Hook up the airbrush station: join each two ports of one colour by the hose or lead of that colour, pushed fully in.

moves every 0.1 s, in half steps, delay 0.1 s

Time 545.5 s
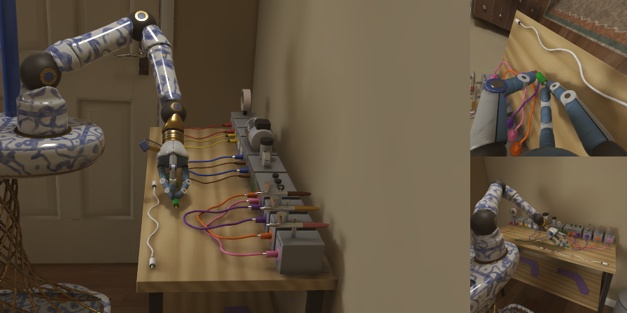C521 R468654584507564424494577564017t500468646i498503649m486502648e430561680

R519476508494478499500
R517484508494470499500
R519490508495464497500
R519494508497464497500
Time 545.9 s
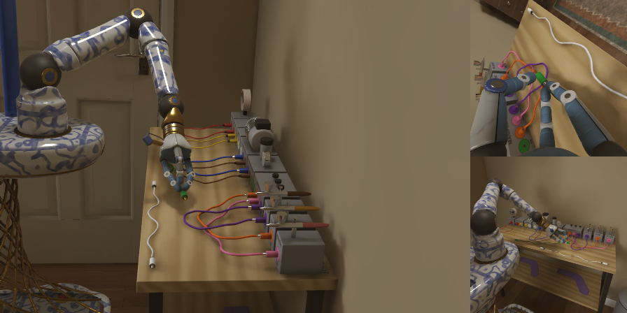C521 R473649586519562424485579560017t500468646i498503649m486502648e426560684

R520496510496464499500
R521498509498464500500
R521502509498464498500
R521504507500464498500e486524526
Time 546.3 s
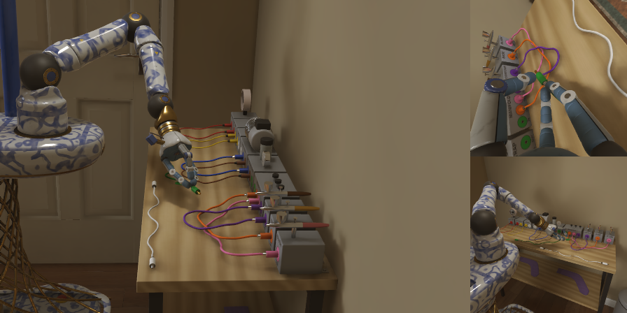C521 R478648589540559430470580551017t500468646i498503649m486502648e423564689

R521504507500464498500e490516518
R521506507500464500500e493518515
R521506509502464500500e495520513
R521506509502464500500e498518510
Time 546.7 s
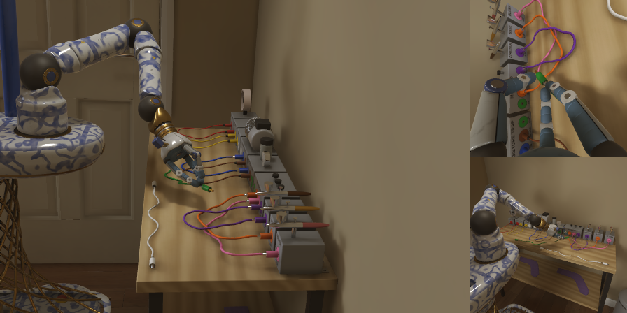C521 R484648592557559443458581541017t500468646i498503649m486502648e425569690

R521506507502464500500
R523506507502464500500
R523508505502462500500
R523508505502462500500
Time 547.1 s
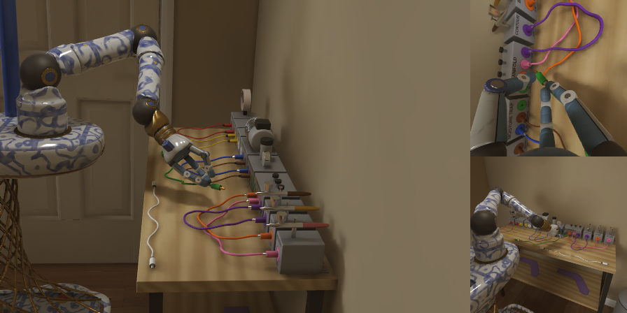C521 R489649595570560460448580529017t500468646i498503649m486502648e430573685

R523508505502464500500
R523510505504464501500
R523510505503464503500
R524512503502464502500
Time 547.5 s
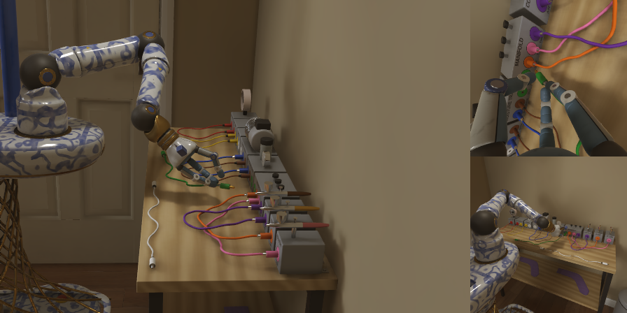C521 R495650597577561481441579514017t500468646i498503649m486502648e437577677

R522514503502464500500
R524514501502466498500
R528512502500476498500
R532512503500488498500
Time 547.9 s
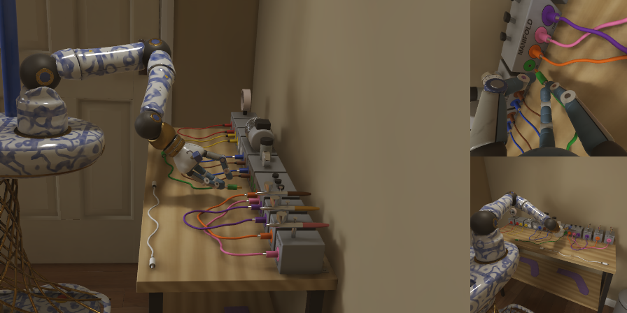C521 R500653599579562502438579498018t500468646i498503649m486502648e443581667

R520508502
R506504499
hold
hold
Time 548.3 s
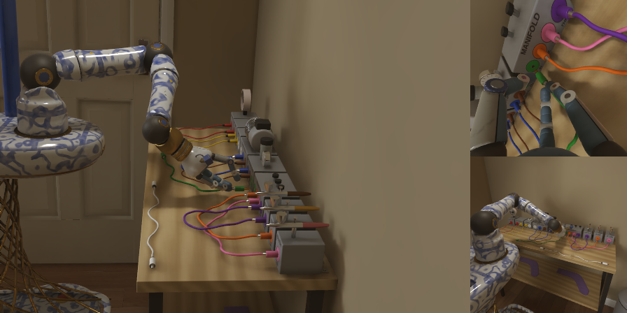C521 R505654600579561507439579495018t500468646i498503649m486502648e444582665

hold
R511500494
R522500494
R519502498e487502532
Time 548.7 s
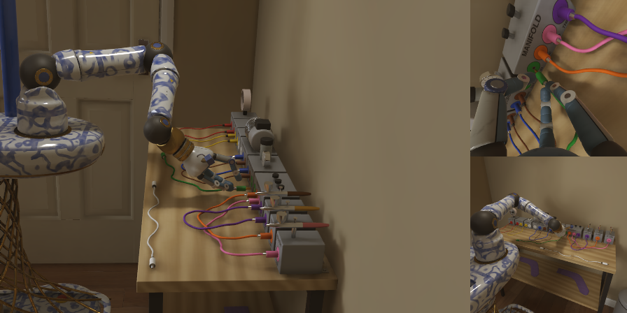C521 R507654600579561506439579495018t500468646i498503649m486502648e444582665

R508504500
R502504500
hold
hold
hold
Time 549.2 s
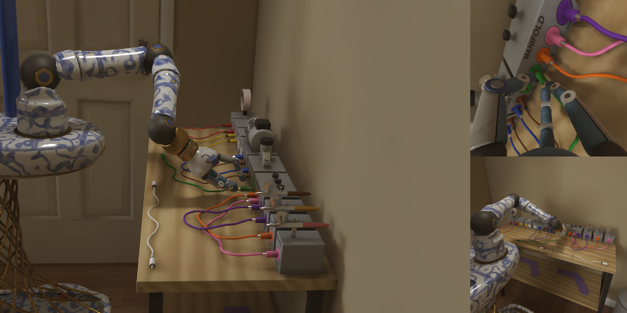C521 R509654600579561506439579495018t500468646i498503649m486502648e444583665

R498504498
R500504498
R502506500
R503506503
R503506503
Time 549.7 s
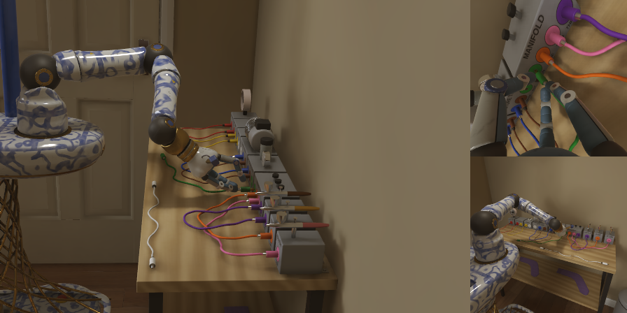C521 R509655601579561506439579495018t500468646i498503649m486502648e444584665

R504506501
R507504497500498500500
R507500495
R509498496500496502500
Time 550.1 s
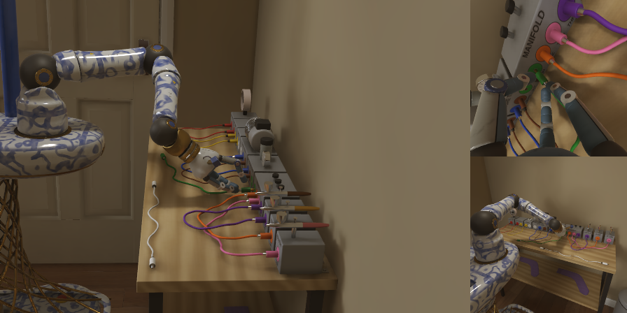C521 R510656601579561507439579495019t500468646i498504650m485503648e444584665

R509496496501496504500
R507498495501496504500
hold
hold
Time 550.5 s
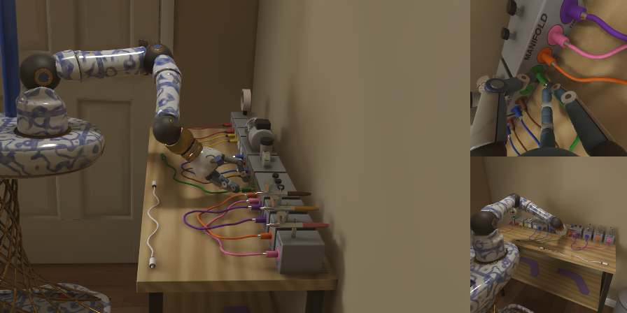C521 R511655601577564509437577493020t500468646i497506650m485505648e445583664

R507498497500500498500
R507496497
R509498498
R509500498
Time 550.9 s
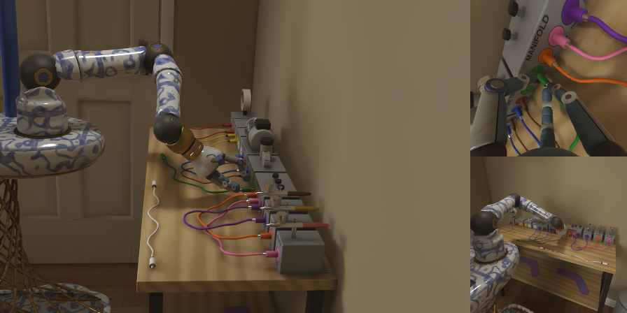C521 R511654601577564509437577493021t500468646i497507650m485505648e445583664

R509502498m514496494
Rm519494491
hold
hold
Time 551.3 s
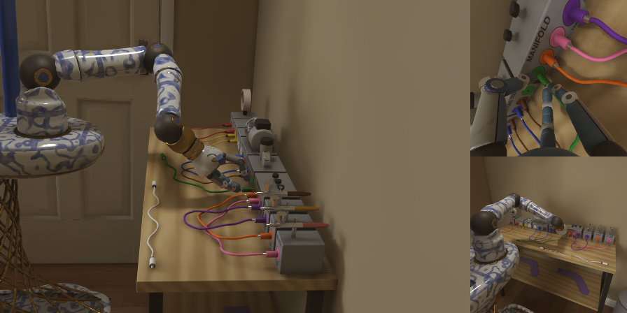C521 R512654601577564509437577493020t500468646i497508650m487504648e445583664

hold
hold
Ri513501502m497509502
Ri513500502m490511506
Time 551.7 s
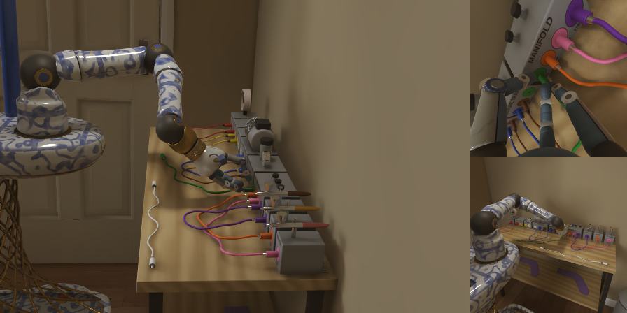C521 R513654601577563509437577493014t500468646i497507650m499495640e445583664

Ri514499502m489511507
Ri512502500
Rm497502501
Ri504502498
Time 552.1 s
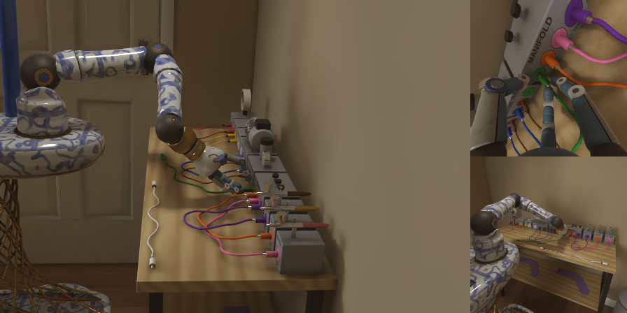C521 R513654601577563509437578493022t500468646i512507651m491505646e445583664

Ri498499496
Ri496498496
hold
hold
R498508500501500486500t500502501i506503500m492505501
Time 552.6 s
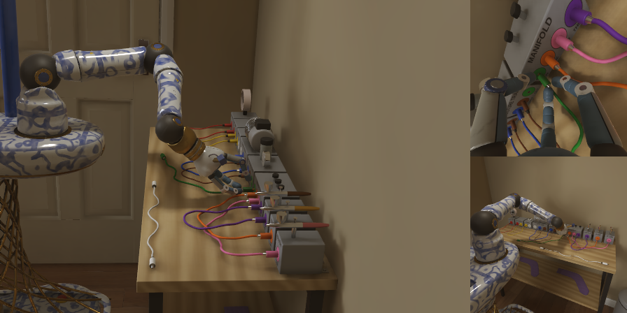C521 R513654601577563509437578493023t500468646i512507647m490505646e445583664

R497512503504500472500t500508501
R497516505505502466500t500506500i499499500m499501501
R499518504504502464500t500505497i487493495m510495497
R501518504503500466500t500505500i502503500m493504503
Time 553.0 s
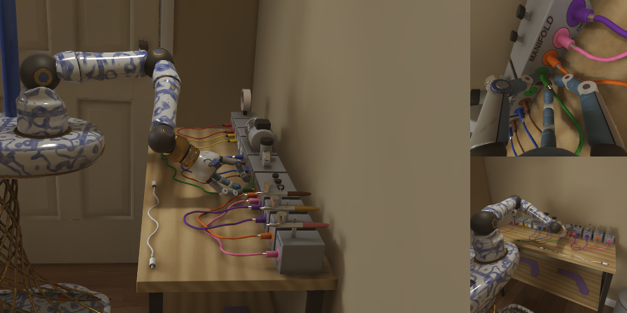C521 R512655602588547509453588495020t500474647i515507647m490505644e446589663

R502516502504500472500m488507504
R502510500502500482500t500503501m484510505
Ri505503501m483511506
Ri504502501m482513507
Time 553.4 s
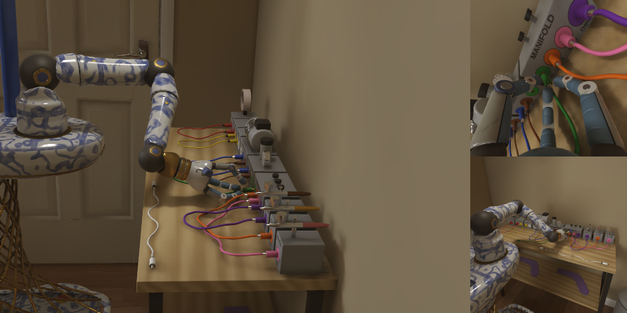C521 R512657602594532509469595497017t500479647i516509646m492503642e446594661

Rm480514508
Rm479515508
Rm478516508
Ri503501500m477517509
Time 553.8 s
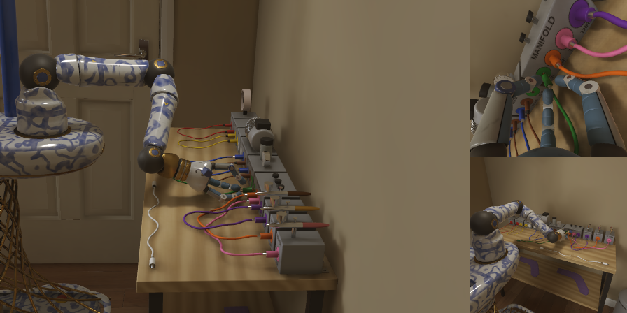C521 R512656602595531509469595496022t500479647i518510647m486506643e446594661

Rm478516508
Rm504497499
Rm513491497
Rm511492496
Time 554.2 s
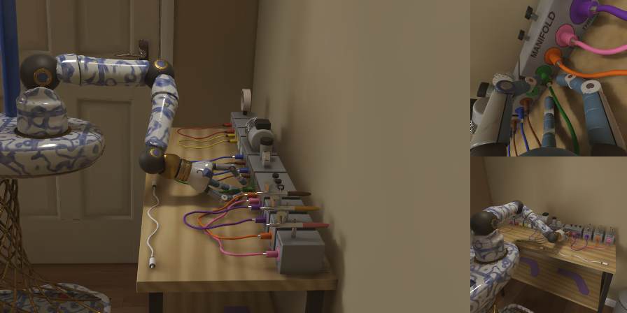C521 R513657603595531510469595497035t500479647i519511646m472517650e446594661

R500504500t500505500i495497500m509494498
R500508502i491495500m510494499
R500508502t500505500m510494500
Rt500505500m505497500
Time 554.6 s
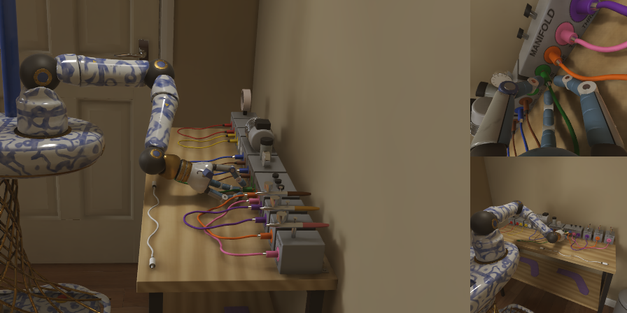C521 R513658604595531510469595497018t500483647i514508647m485509647e446595661

Rt500505498i494497497m507496496
R498502498t500505497i494497496
Rt500507497i492495496m507496496
R501500496t500507497i492495496m506496497
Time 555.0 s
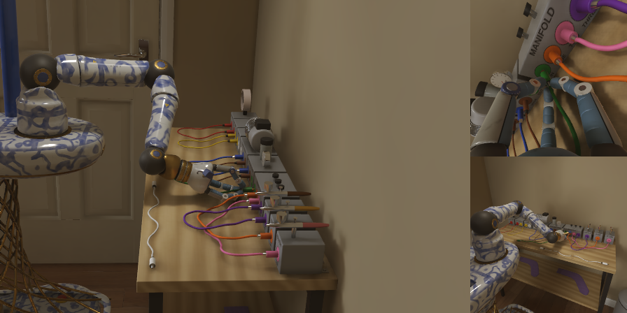C521 R513658604595531510469595497007t500487646i510506645m491505645e446595662

R501498494t500508497i491495496m507496497
R503496495t500508497i490494495m508495496
R507498497t500509496i489493494m509495495
R515498499t500509496i488493493m510494494
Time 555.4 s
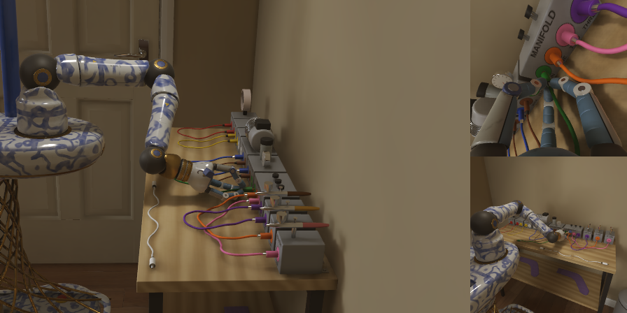C521 R513657603595531510469595497005t500488646i509506646m492505645e446594661

R518500500t500510495i487492492m511493493
R522500501t500510495i486491492m512492493
R526500502t500510495i485490491m513492492
R530500502t500511494i484489490m514491491
